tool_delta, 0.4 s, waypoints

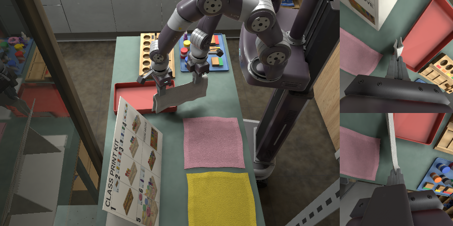R 114 952 863, 0 100 0, -46 0 89, 4. L -36 952 795, 2 100 0, -46 1 89, 5. Base. Camera 1120, 0 81 58, 100 0 0

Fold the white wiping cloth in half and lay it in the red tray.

R497501499500500500496 L498501499500501500495 B500501498
